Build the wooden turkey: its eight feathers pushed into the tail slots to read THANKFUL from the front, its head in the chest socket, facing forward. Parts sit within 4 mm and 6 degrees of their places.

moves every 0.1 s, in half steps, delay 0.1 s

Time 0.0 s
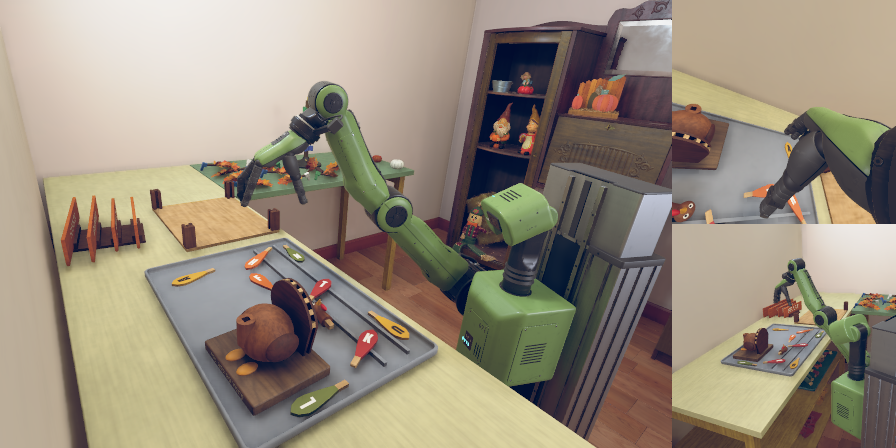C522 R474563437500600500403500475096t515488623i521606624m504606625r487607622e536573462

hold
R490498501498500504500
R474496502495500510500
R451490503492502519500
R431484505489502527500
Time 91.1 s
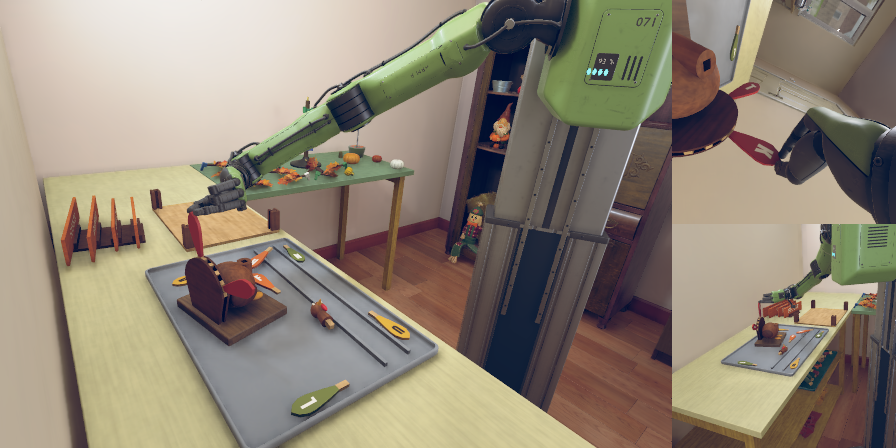C522 R441565420437515424574483435001t515535623i516558625m506544566r490542558e511519474

R499494502499496497500t500499501i500499500m500500502r500499503
R501476507498490499500t500498501i500502500m500501503r500499505
R502466513497488501500t500497501i499505501m500499507r500499505
R503468515495490502500r500499505
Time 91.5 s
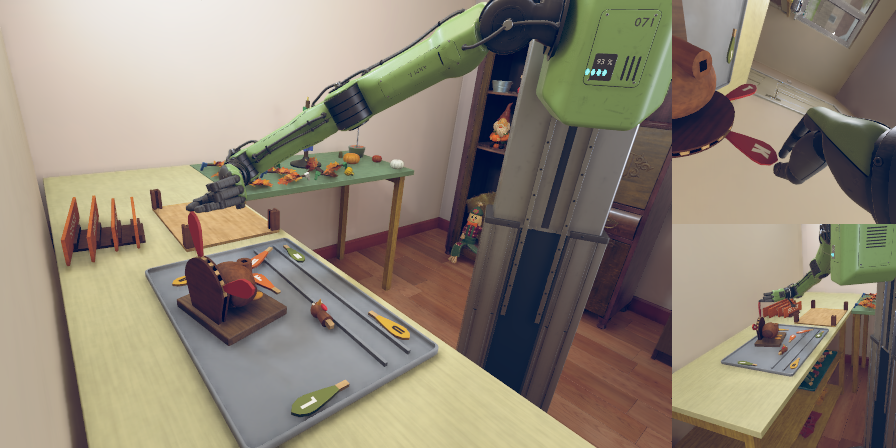C522 R441562421440515421577482438004t515533624i516559625m507545569r490541563e510518474

R501480510
R502492501i500501500m500500502
R501500498500498500500
hold
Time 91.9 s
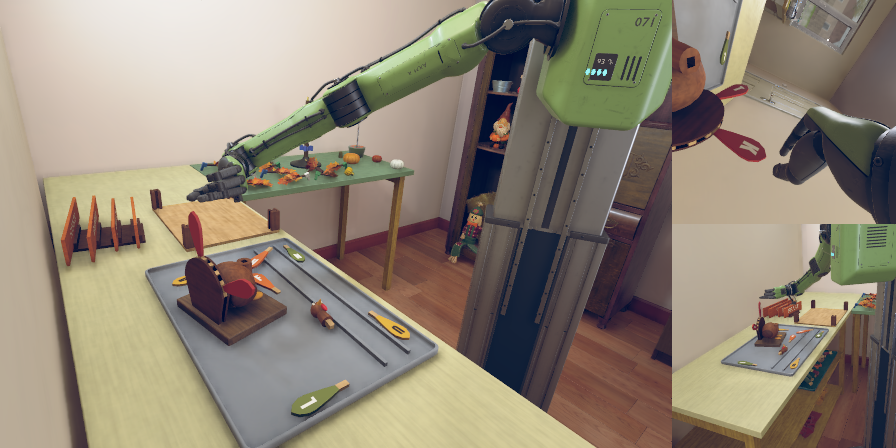C522 R442559422443513419579482441007t515531625i515563626m507543574r490540566e509517474

R502500501
B500500494
B500500483
B500500469
R500500504 B500500457
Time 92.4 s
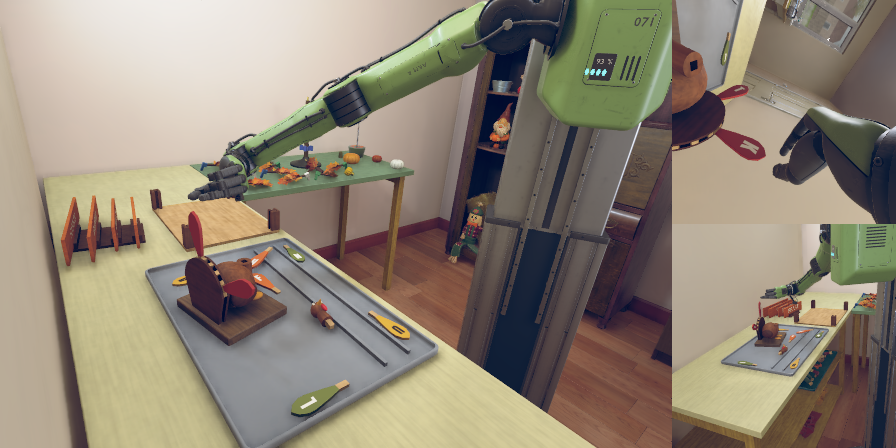C522 R441559428441513421577482439007t515531625i515563626m507544574r490540566e510517479

R499500506 B500500447
B500500439
B500500432
B500500427
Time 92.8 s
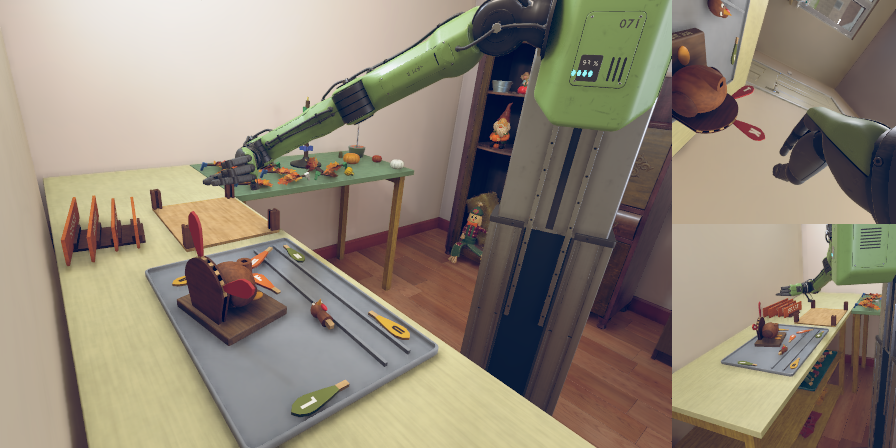C522 R440559459429513431567482428007t515531625i515563626m507544574r490540566e518517499

R502500501 B500500422
R502500502 B500500421
B500500422
B500500424
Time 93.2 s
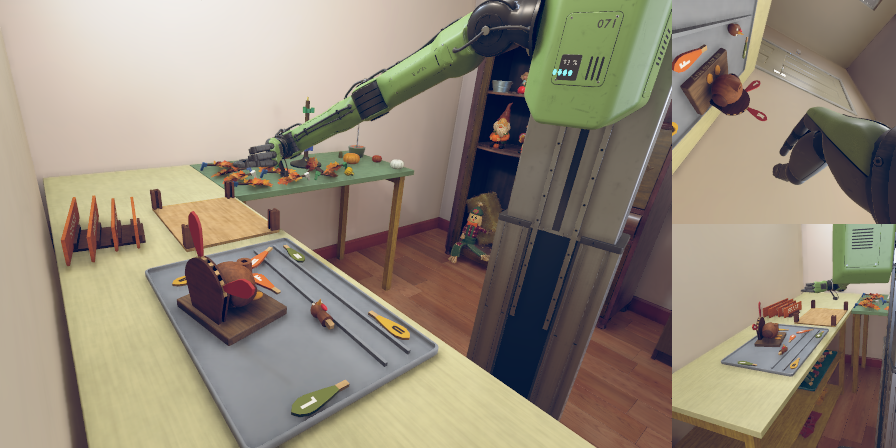C522 R448559500415513449548482414007t515531625i515563626m507544574r490540566e533517522

B500500430
B500500436
B500500444
R500500496 B500500453
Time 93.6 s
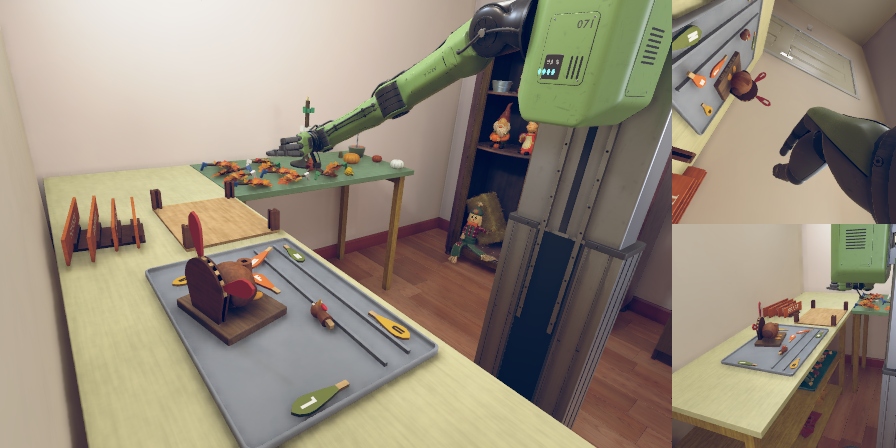C522 R463559535406513468530482406007t515531625i515563626m507544574r490540566e549517538

B500500466
B500500478
R497500496 B500500490
hold
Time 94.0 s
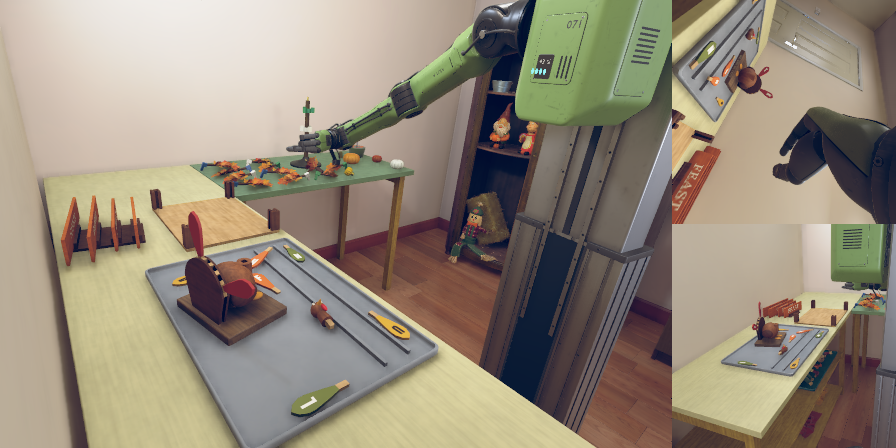C522 R472559549404513476521482404007t515531625i515563626m507544574r490540566e556517543

hold
R500498498
hold
hold
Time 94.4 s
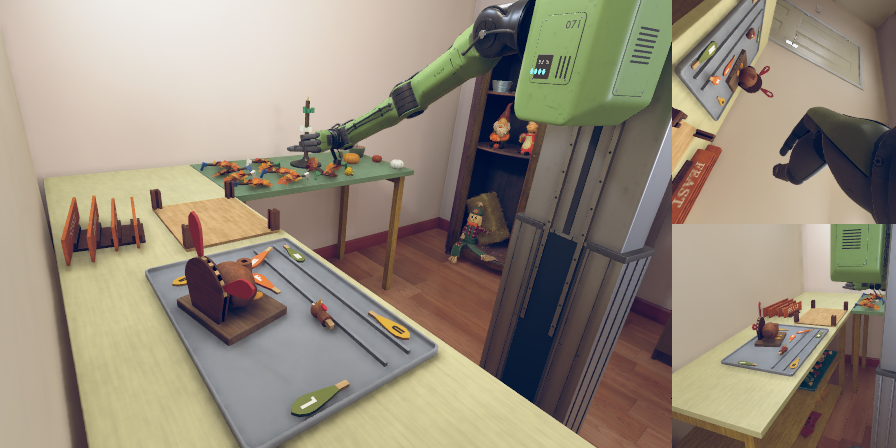C522 R472559549404513477521482404007t515531625i515563626m507544574r490540566e556517543

hold
R500502500
R500514500e500514500
R500528500e500528500
R500534500e500534500
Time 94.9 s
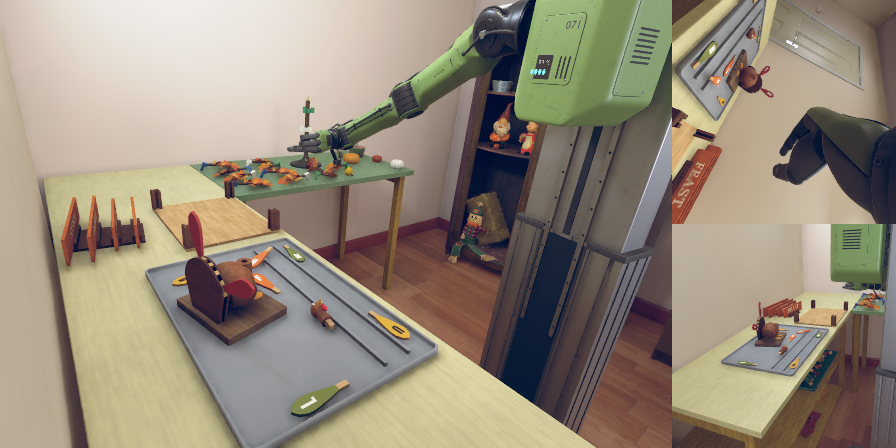C522 R471560549404513477521482404007t515531625i515563626m507544574r490540566e556518543

R500524500e500524500
hold
hold
hold
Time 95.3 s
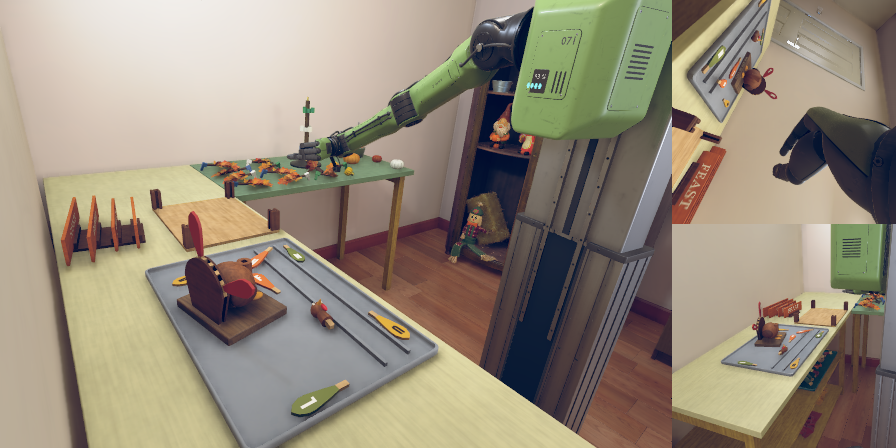C522 R471565549404513477521482404007t515531625i515563626m507544574r490540566e556523543

hold
hold
R489510496494504491500
R478520493487512480500
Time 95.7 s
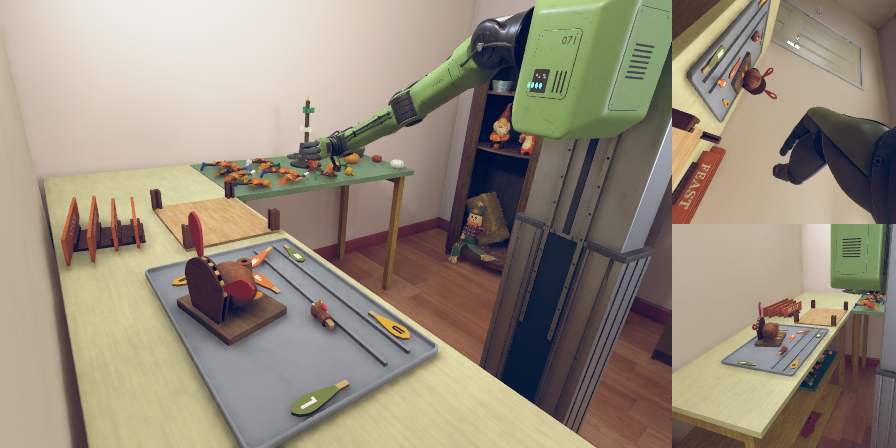C522 R471566548404515478519480404007t515531625i515563626m507544574r490540566e556523543

R462532486478520466500
R451542482471526455500
R447546481467532452500
R446548479464536451500
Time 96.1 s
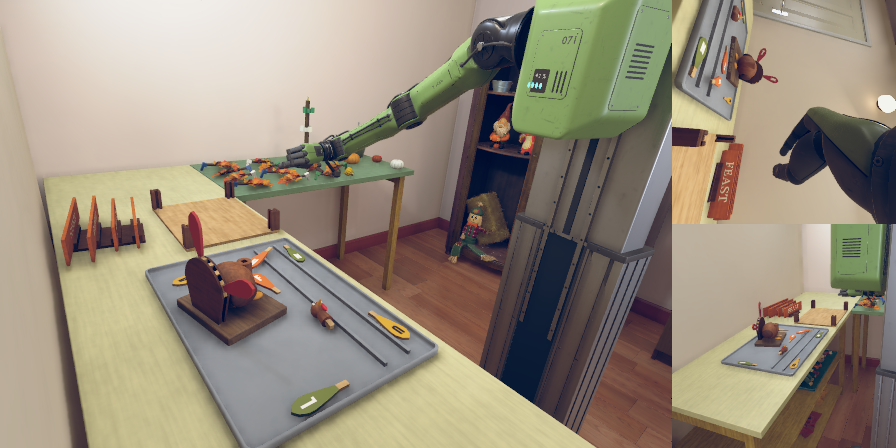C522 R463573546407536488498462408007t515531625i515563626m507544575r490540566e556525542

R450548477464540451500
R453546476465544453500
R458542477465548455500
R464538475466550459500
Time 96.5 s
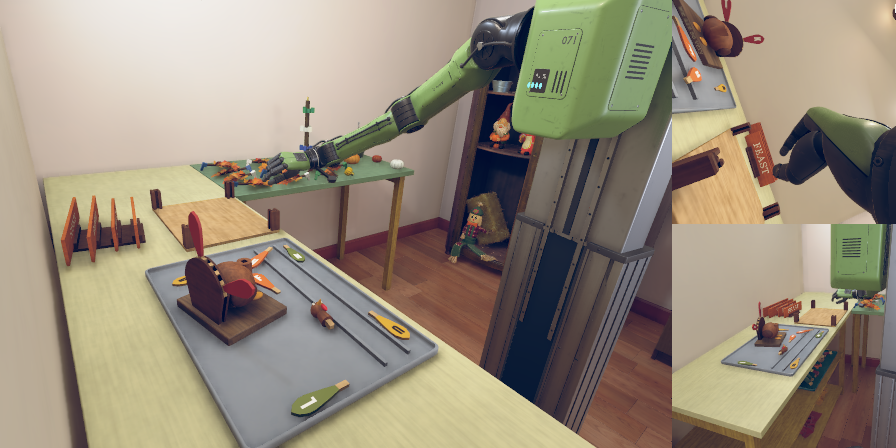C522 R453584542423564500455448427007t515531625i515563626m507544575r490540566e557527541

R471536474467554462500
R477532472468556466500
R484526473469560470500
R490524474471562474500
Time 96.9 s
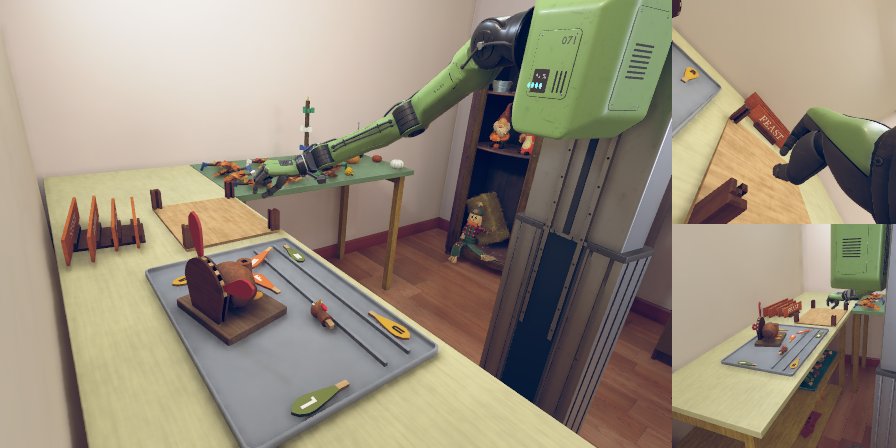C522 R448592536445583508420451466007t515531625i515563626m507544575r490540566e558530539

R496522472472562478500
R502518471473564480500
R506516472475566481500
R510514473477566481500
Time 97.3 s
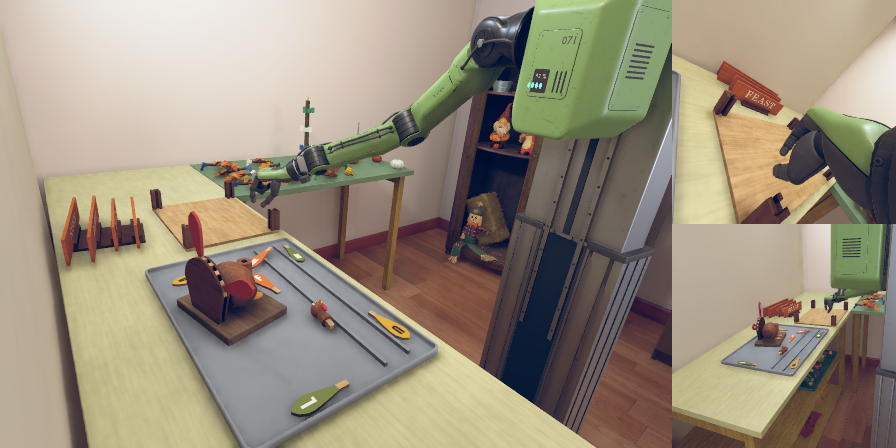C522 R449598529467594510409465523007t515531625i515563626m507544575r490540566e556537532

R514512472477566481500
R518510471477568481500
R520508471479568478500
R522506472479568478500
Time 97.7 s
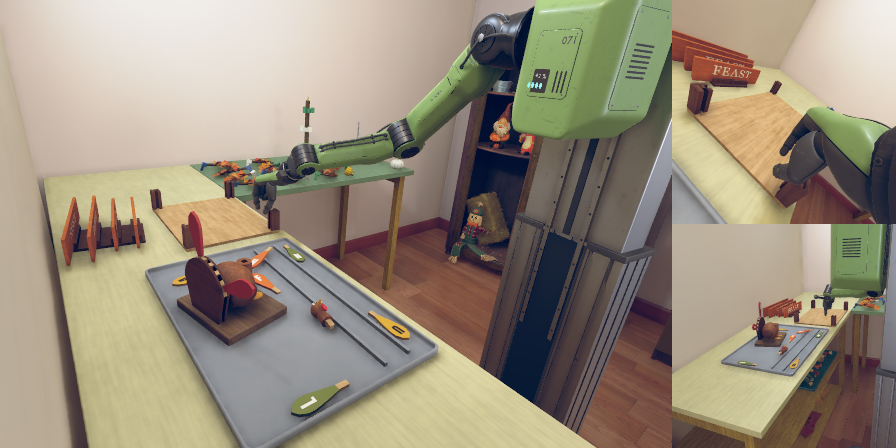C522 R452600524482598506425483564007t515531625i515563626m507544575r490540566e552542524

R522506472481566478500
R524506472483566477500
R528502469483568479500
R530502469487570478500
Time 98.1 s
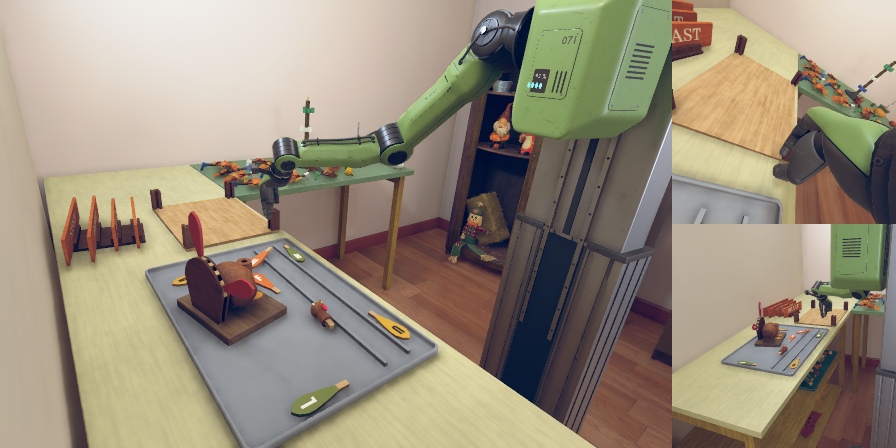C522 R459601516500600494470505595007t515531625i515563626m507544575r490540566e540544507

R531500466489568478500
R531500464493568477500
R532500462495570479500
R534500461501570479500
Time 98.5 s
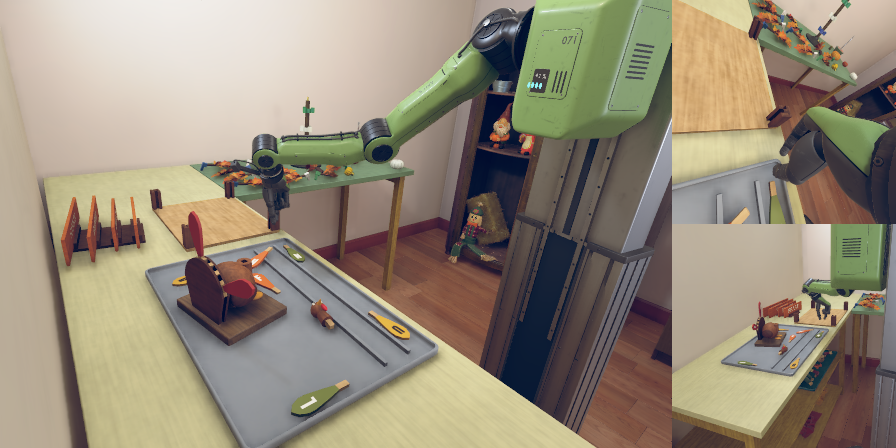C522 R464602509509599486516513598007t515531625i515563626m507544575r490540566e531541498

R539498456506570480500
R541498454512568481500
R544500451521566485500
R544506449529562491500
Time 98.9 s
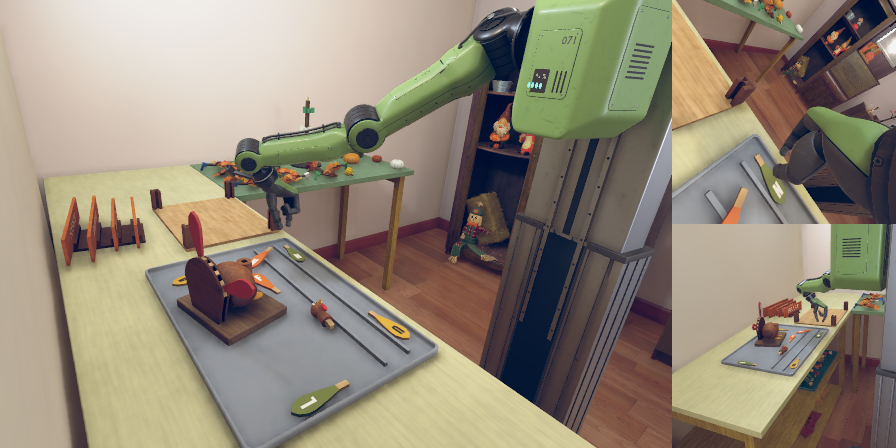C522 R474601498515598487568499573007t515531625i515563626m507544575r490540566e519530484

R537520457534548505500
R530532469532530515500
R521534483521512520500
R509526496510500518500
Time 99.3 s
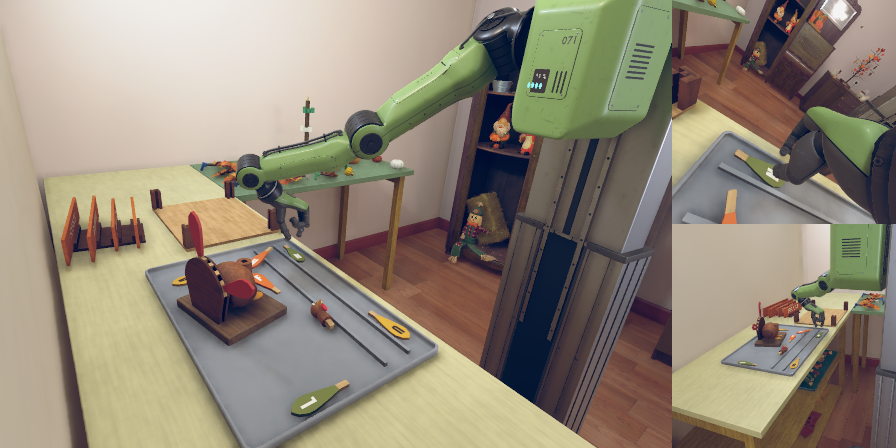C522 R480607491506600505584493554007t515531625i515563626m507544575r490540566e524537480

R502514502505496511500
hold
hold
R498500498500500500500
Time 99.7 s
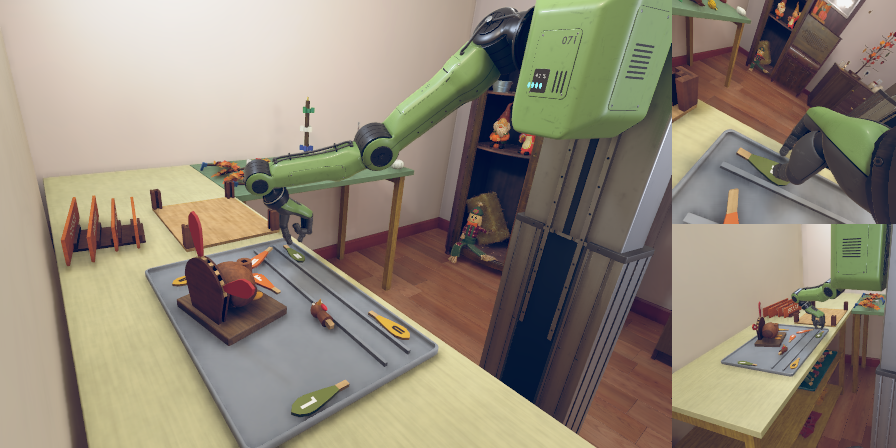C522 R480609492500600506584496555007t515531625i515563626m507544575r490540566e528541481

hold
hold
hold
R495518507501500504500t500499500i500501500
R493538514500502508500
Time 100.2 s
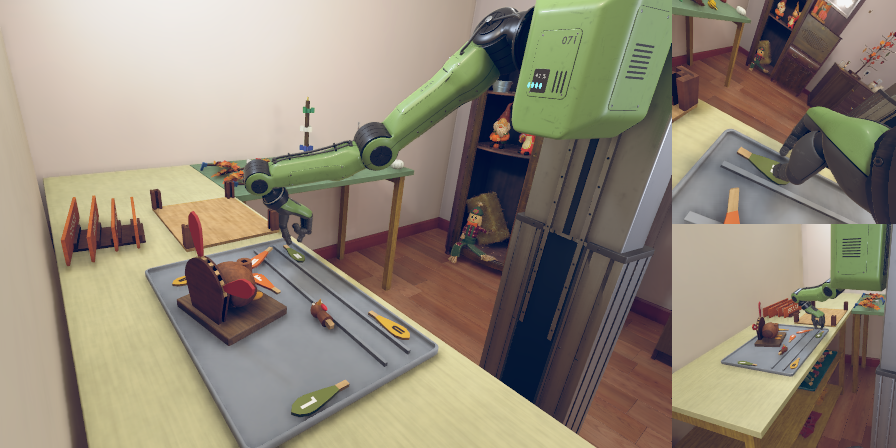C522 R480609492500600506584496555007t515531625i515563626m507544575r490540566e527541481

R493540514497502505500
R494528508494500499500
R496516501
R500510498496500499500t500505500i500494500
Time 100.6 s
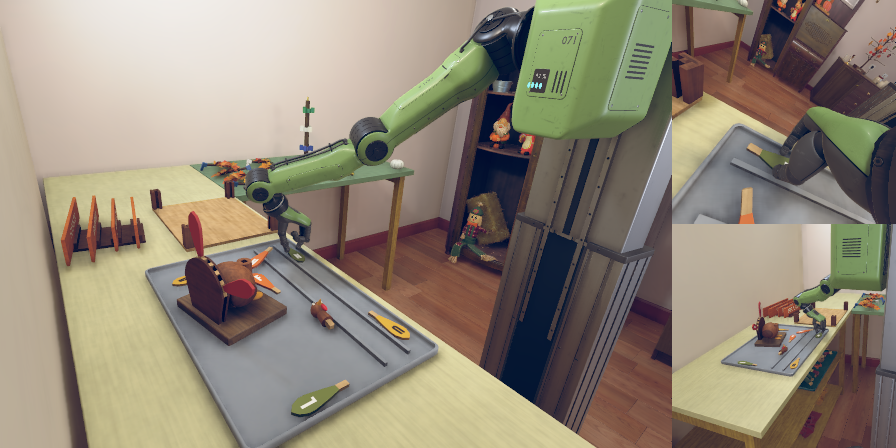C522 R478616494498600503584500554007t515531624i515563626m507544575r490540566e523536479

R500506500t500503499i500495499m500500499r500500499
R498504500498500498500t500508498i501490497m500500497r500500498
R498502500t502515495i503484494r500500497
Rt502518494i503482493m500500497r500500497
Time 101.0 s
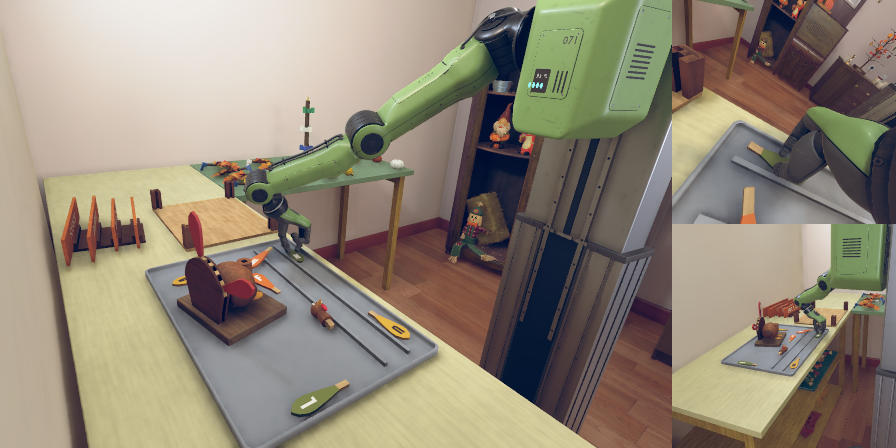C522 R478617494498600501584501554003t515534624i516560625m507544573r490540565e521533478

R500500500m500500497r500500497
R500500500500500498500m500500497r500500497
R500498500m500500497r500500497
Rm500500497r500500497
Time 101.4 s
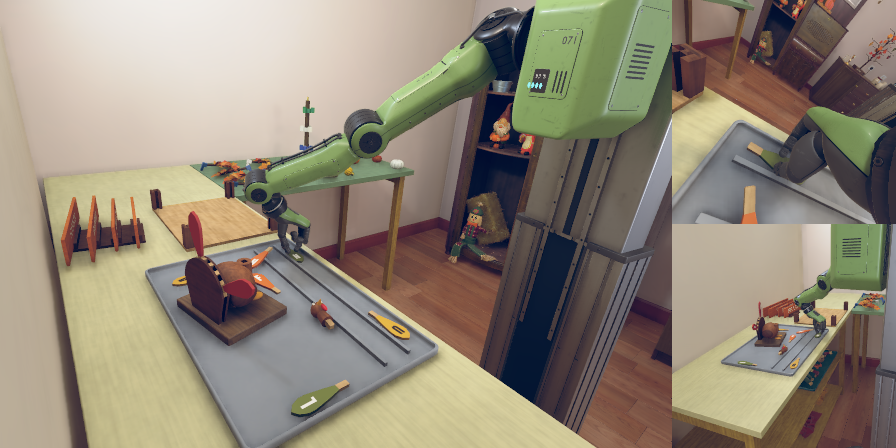C522 R478617494499600501584500554003t515534624i516560625m507544570r490540561e521533478

R502498498502500500500
Rm500500497r500501498
hold
Rt502516495i503485495m500500497r500501498
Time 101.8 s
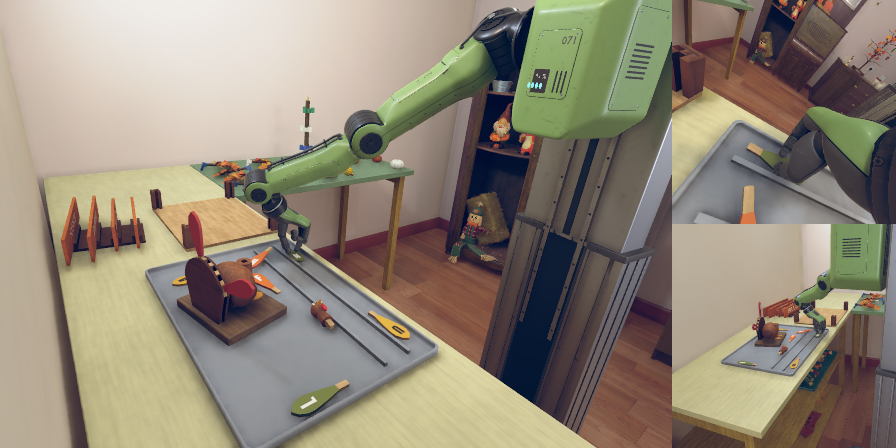C522 R479617494499600502584500554003t515534624i516560625m507544566r490541558e521534478

R498498500t501509498i501492498
R498492500m500501498r499501499
R498484502504500499500r499502500
R500480502
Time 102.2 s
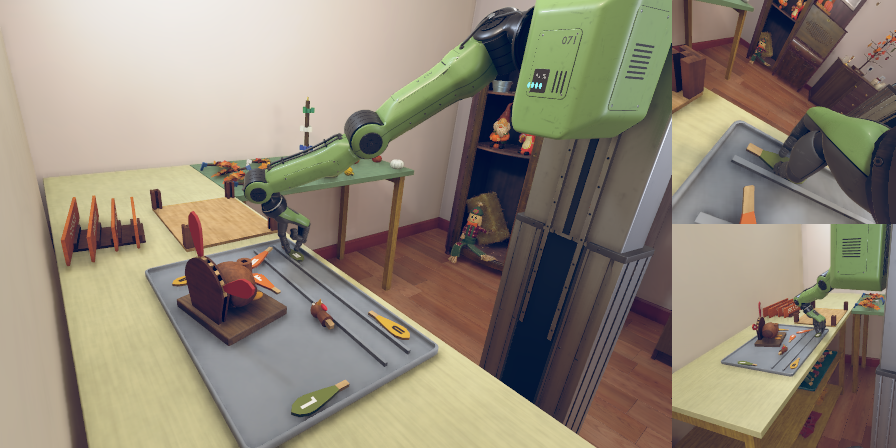C522 R478616494499600502584500554003t515534625i516560626m507544563r490542556e521534478

R500476500504498499500t501505498i501495498m500500501
R498474500502492502500t500505498i501494498
R497480503501490504500t499496501i499503501m499499511r501497509
R498490502t500503499i500498499m499499509r501497508
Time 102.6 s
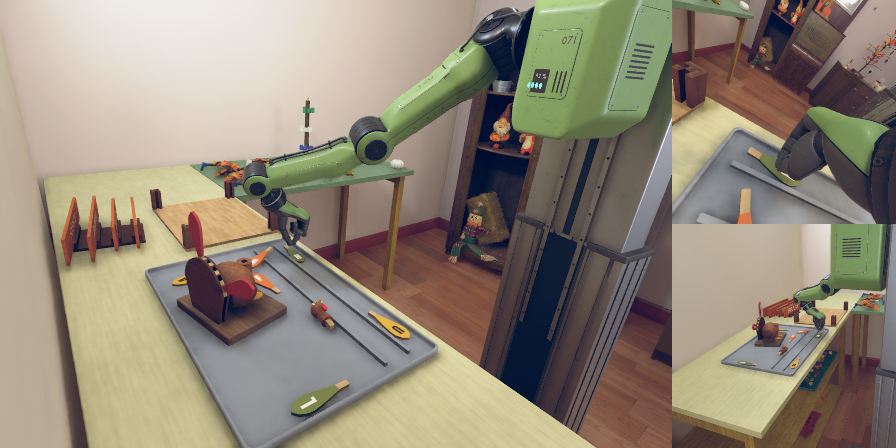C522 R478611494498600504582499557000t516541623i517553624m507545564r489543557e527540482

Rt501510497i502491497m500500503r500499503
Rt501513495i502488495m500500497r500500497
R505504495502502502500t501511496m500500498r500500497
R518516480505506503500t501505498i501495498m500499501r500500501
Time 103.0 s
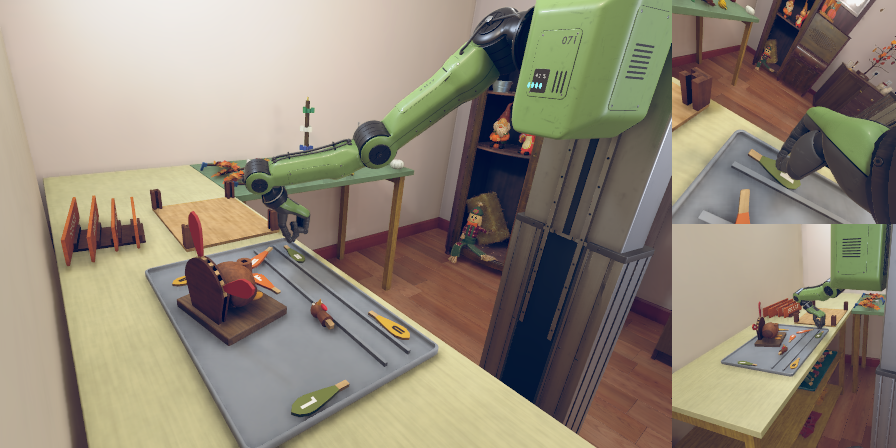C522 R477610494498600505582499558000t515542623i517552624m506544569r490541561e527541482

R528526469505508505500t500496501i500503501m500499503r500500504
R520528479t500492501i499507502m500499504r500500505
R506524492500502500500i499507502m500500502
R498518500498500498500t500495501i499505501m500501502
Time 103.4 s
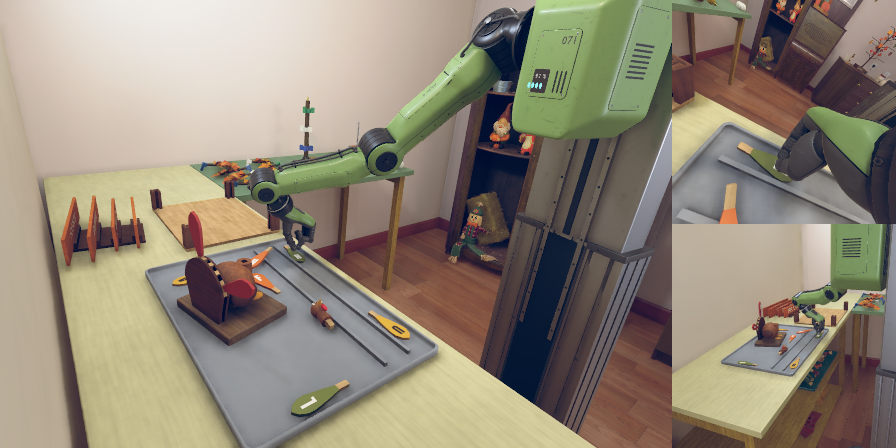C522 R482615490495600507584500554000t515537623i516557625m506543573r490540565e530544480

R496512501498500498500t500498501
R500506502498496498500
R505506503498494498500
R507506505498494498500t500501500
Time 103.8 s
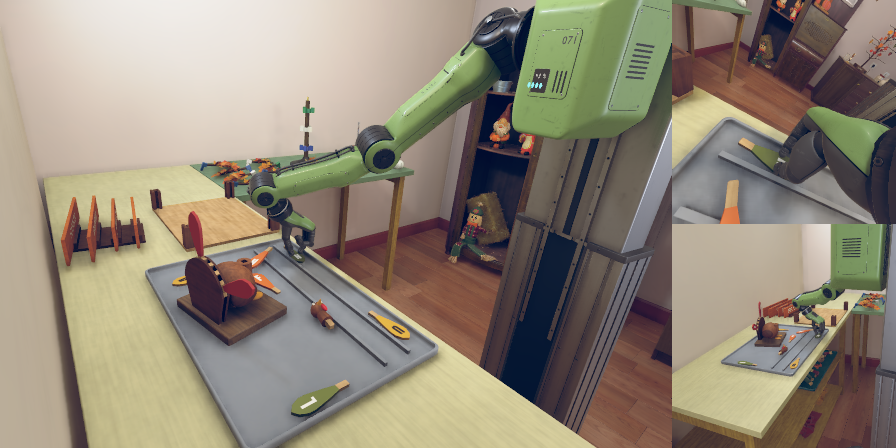C522 R482617490496600505583500556003t515534624i516559625m506544574r490541566e529543480

R508504506500494498500
hold
Rt500502500
Rt500501500
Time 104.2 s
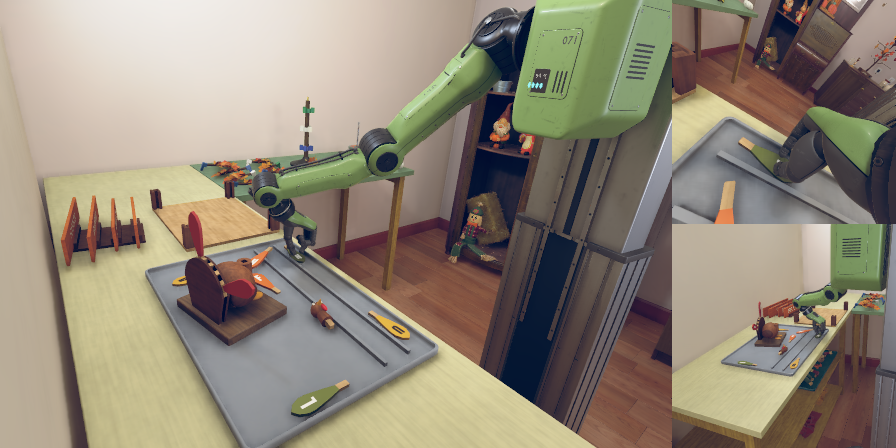C522 R482617491497600505581500558002t515534624i516560626m506544574r490541566e531544481

hold
hold
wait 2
R497498507498496498500t499495500i499505500
R488492511497496497500t499494500
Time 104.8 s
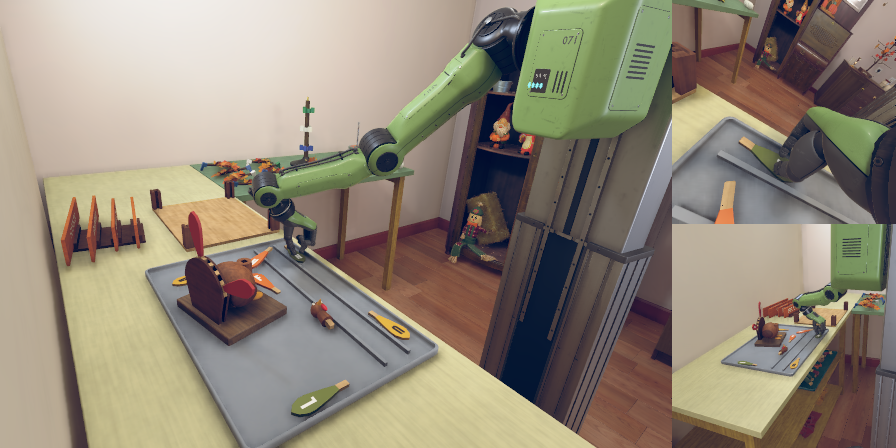C522 R482617491497600504581500559003t515534624i516561626m506544574r490541566e531544481

R481494517495500495500t500495500
R479498517495502495500i500501500
R489504513495502497500t501500500
R495506505496502499500t500505500i500496500
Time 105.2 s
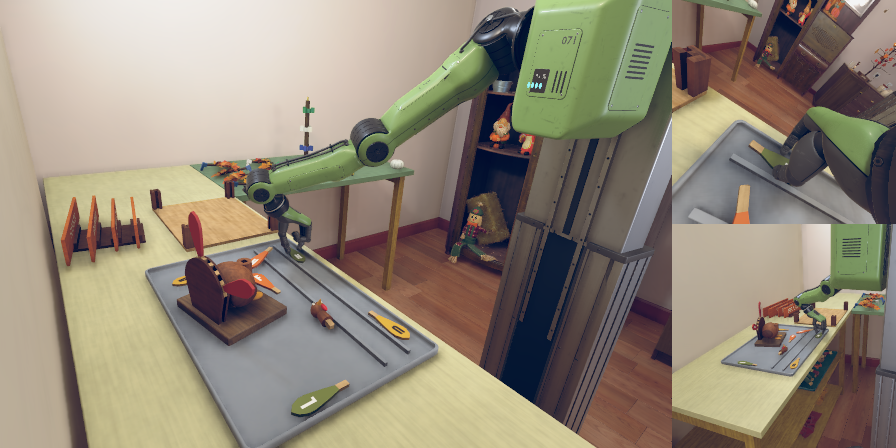C522 R479617494500600501581500559009t515530624i515564626m506544574r490541566e524537480

R500506502498500498500
R500502500498500498500t500501500i500499500
R500500502t501505499i501495499m500500499r500500499
Rt501509497i502491497m500500497r500500497
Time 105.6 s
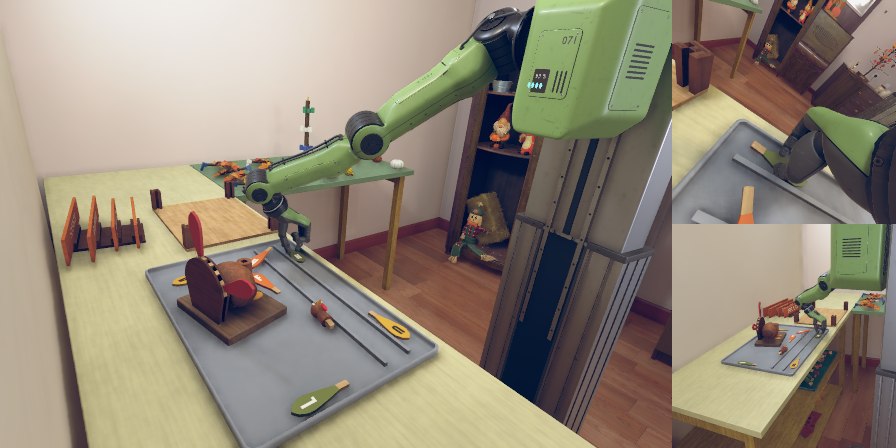C522 R479617495501600499581500558003t515534624i516560625m506544574r490541566e521534479

hold
R502500498t500505498i500494498m500500498r500500498
R502500498t500498500i500501500
R500498500t500493502i499507502m500500502r500500502
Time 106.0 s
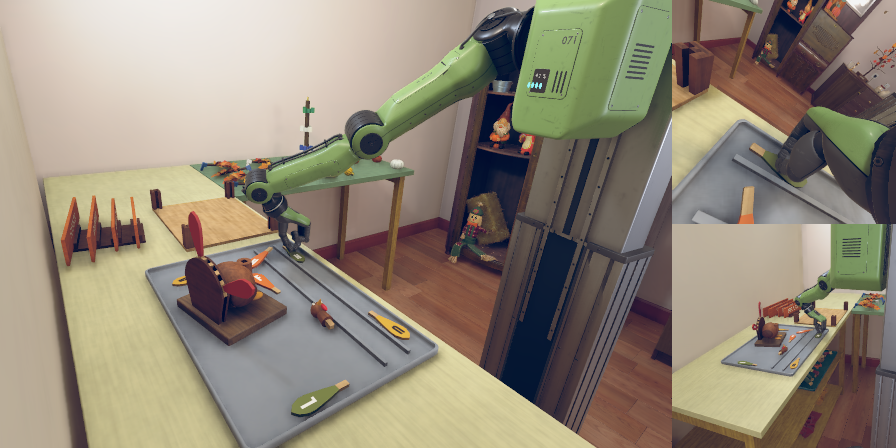C522 R479617495501600499581500558000t516540622i517554623m506544571r490541563e522534479

Rt499490502i498510502r500500503
R500498500498500498500t499491502i498509502
R503496495492498494500m500500502
R508492488487496489500i500502500
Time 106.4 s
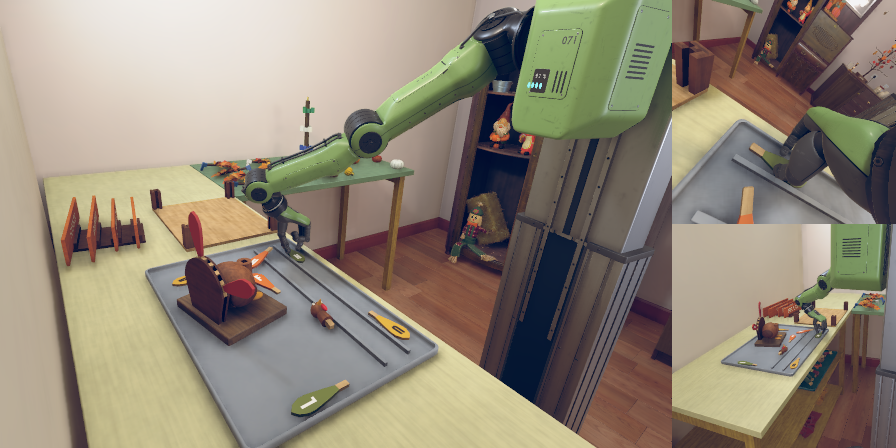C522 R479617495502600498581500559008t515530624i515563626m506544573r490541566e521534479

R517492476486496485500
R523494468491498486500
R519496475
R508498490499500496500
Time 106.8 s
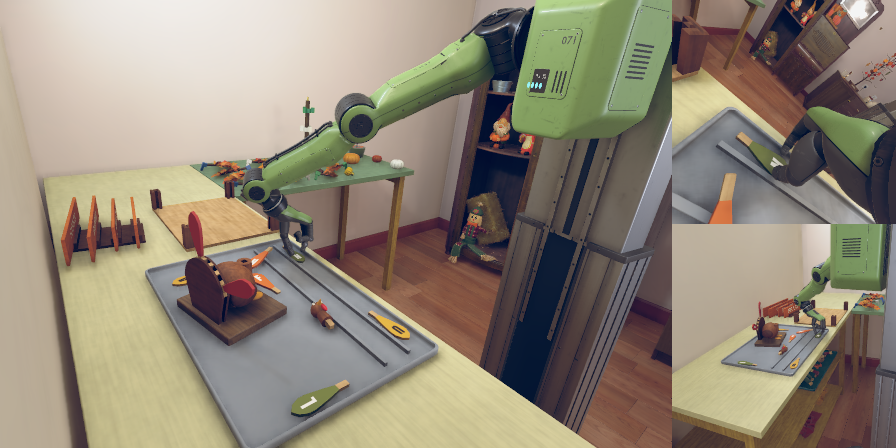C522 R483615489512599490580496560010t515529625i515564625m506544575r490541566e515524474

hold
hold
hold
hold
R490500510504506507500t500504499i500498499
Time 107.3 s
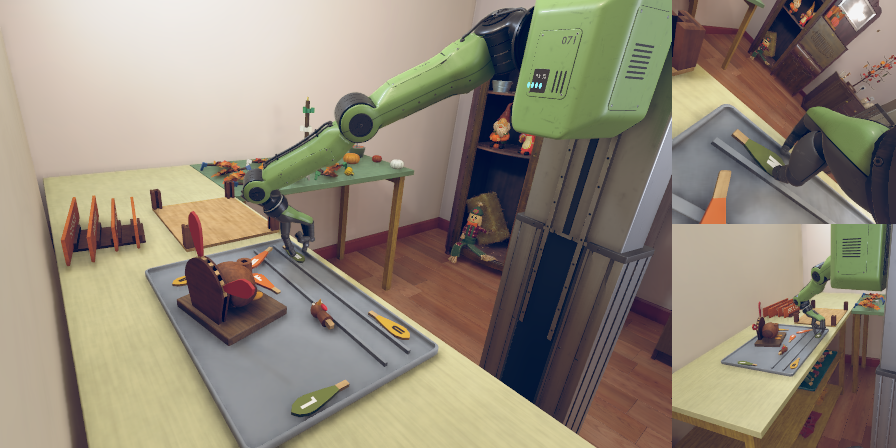C522 R483615489513599490580496561010t515529625i515564625m506544575r490541566e515524474

R483502522507510513500t501508498i501494498m500499498r500500498
R481502525509508512500t501502500i500499500m500500499r500499500
R484504520509504510500t500504499i500498500m500500498r500500499
R490508510508500508500t500505499i500496499m500500497r500500497
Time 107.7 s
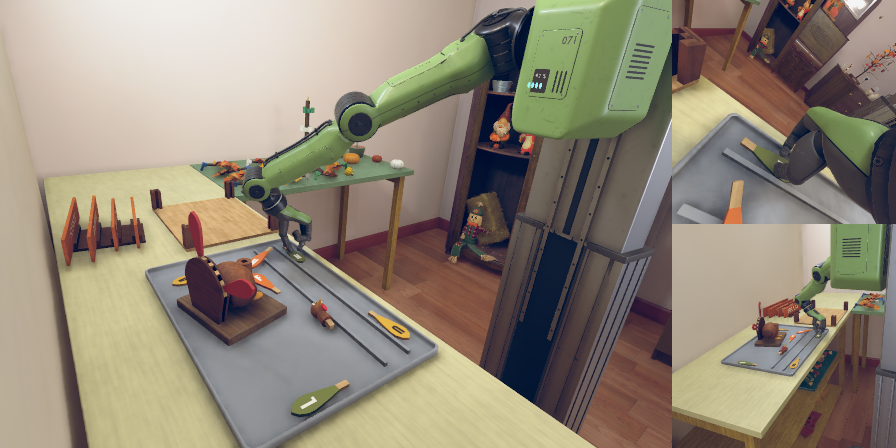C522 R479616493505600494583499556004t515534624i516561624m507544574r490540565e516526476

R498510502t501506498i501494498m500500497
R504508499502498502500t500497501i500503501m500500502r500500502
R502502502500496500500t500500501i500501500m500500501r500500502
R502502502500496498500t500502500i500498500m500500497r500501498
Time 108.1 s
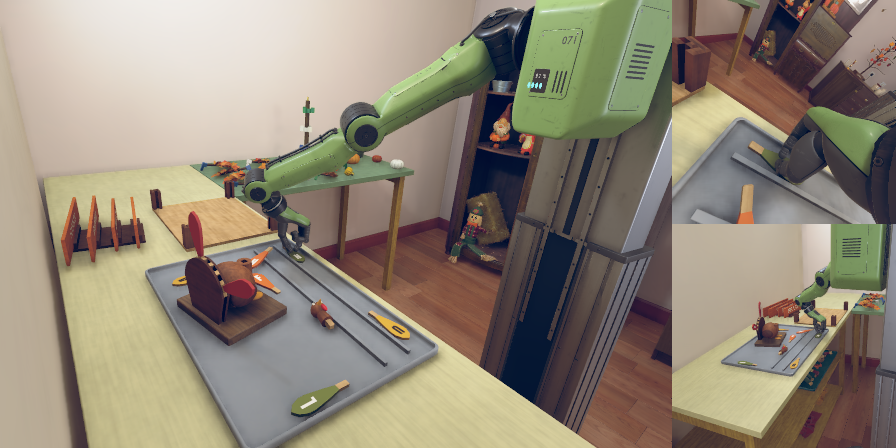C522 R479617494502600497582500557000t516538622i516557623m507544572r490540563e519530477

R503502503497496497500m500500497r500500497
R503498503495496495500t499493502i499504502m500500502r500500502
R502492500492498494500t499488502i499508502m500500502
R508490488492500494500t499487502m500500502r500500503
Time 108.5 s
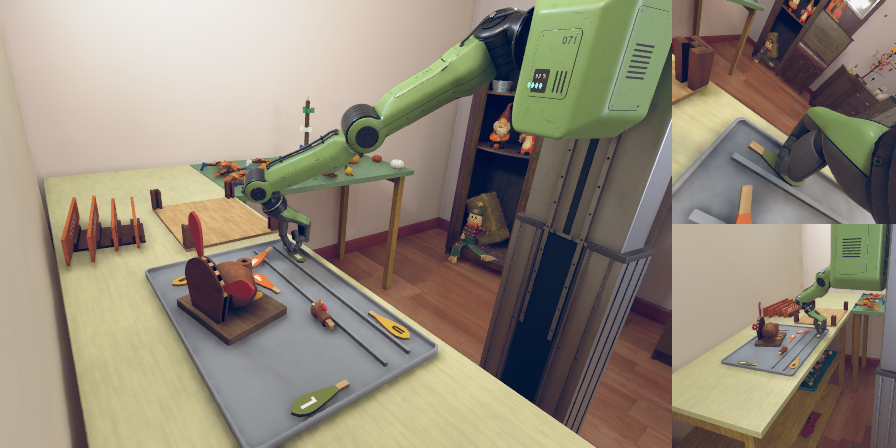C522 R479617494505600495581499559000t515536624i516559625m507544572r490540564e517528477

R514494480492500492500t500494500m499500502
R517498474496500491500t501500500
R517500474498500492500t500502500
R511500483t500502500
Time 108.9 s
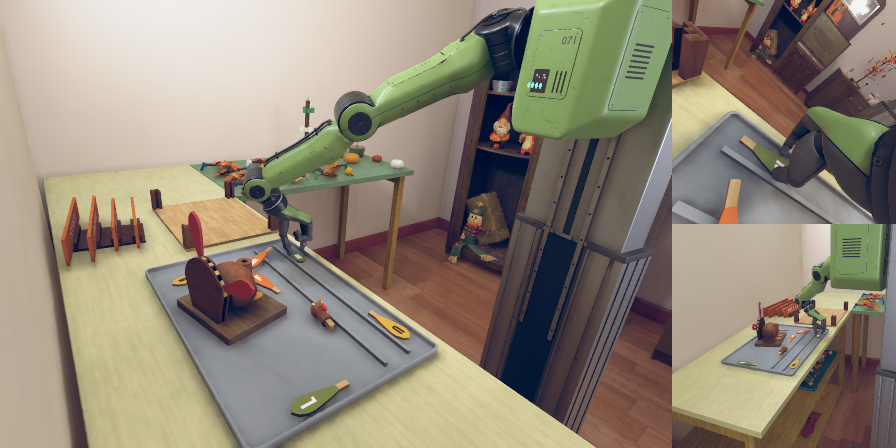C522 R482616491510599490580498559011t515528625i516563625m506544574r490540566e515524475

hold
hold
hold
R498498498506500501500
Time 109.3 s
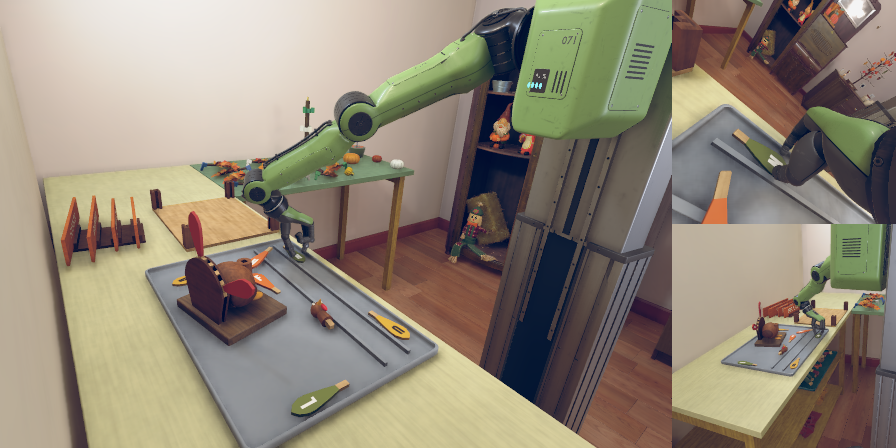C522 R483616489512599490580497559009t515529625i516563625m506544574r490540566e514524474

R499496494513502501500
R502498491515502505500
R503498493515502511500
R505500497515502519500
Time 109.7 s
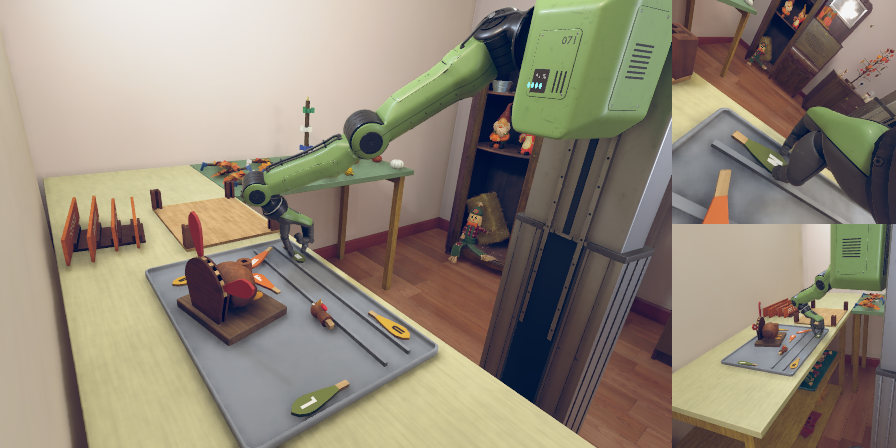C522 R483615488508600500581494558009t515529625i516563625m506544574r490540566e524537476

R505502497511500522500
R505506497506498515500
R500508498
R498510498500500500500
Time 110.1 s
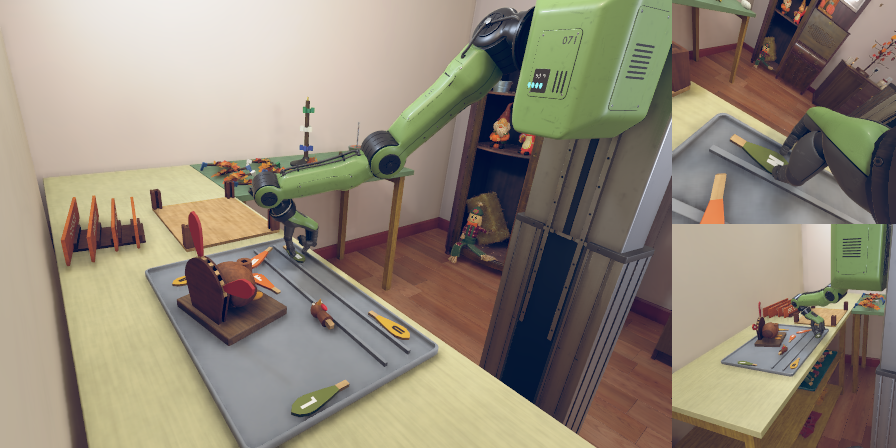C522 R483616488497600505582500558009t515529625i516563625m506544574r490540566e532545480

R498508498
R502506500
hold
hold
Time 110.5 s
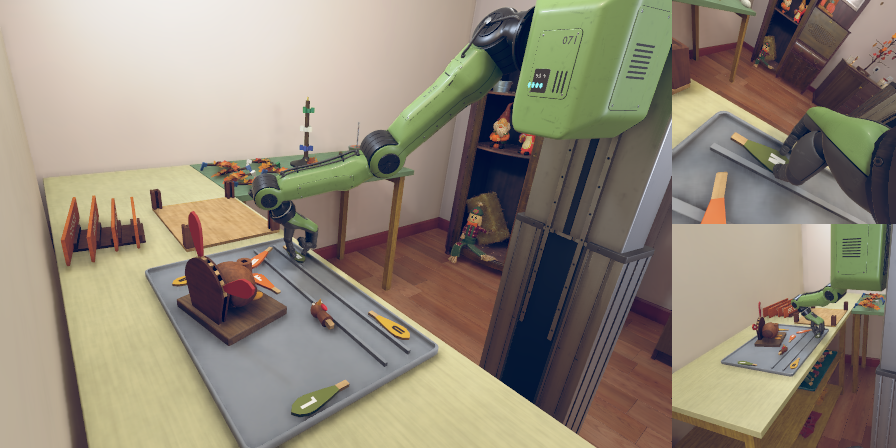C522 R483617488497600505582500557007t515531624i516563625m506544574r490540566e532545479

R502504500t499497500
hold
hold
Rt499496501
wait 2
R499496504502500500500
R494490512502502502500
R483492524t500505499i500493498m500500499r500500499
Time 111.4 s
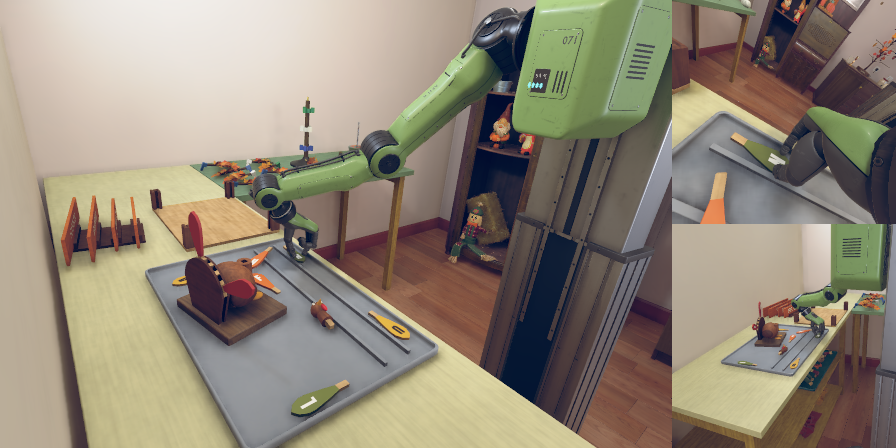C522 R483616488497600505582500557009t515530624i516563625m506544574r490540566e532545480

R479498534498502498500t502513496i502487496m500500497r500500497
R483504526t502518495i502484495
R492510510498500498500t500498501i499503502m500500502r500500502
R498508502498500498500t499495503i499506504
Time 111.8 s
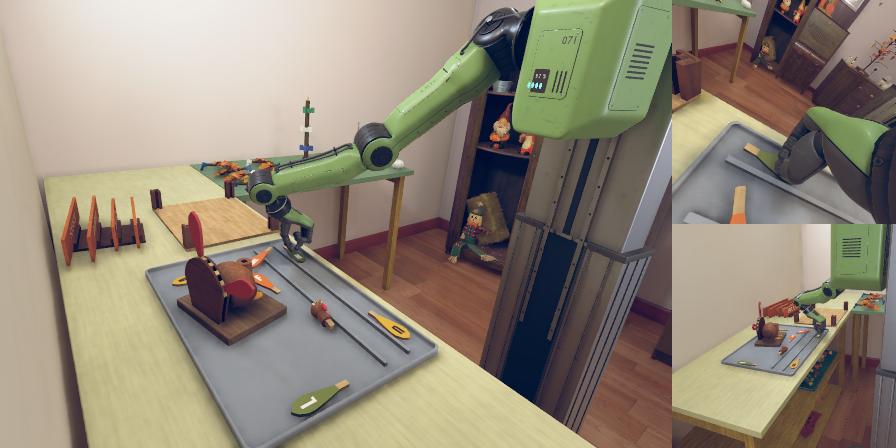C522 R480617493497600504583500556000t516540622i517552622m506544571r490540563e526540480

R500504500t499495502i499505502m500500502r500500502
R502504502500500498500t500506498i501495498m500500498r500500498
R500504502t500501500i499503501m501500500r500499500
R500502500i499505502m500500501r500500501
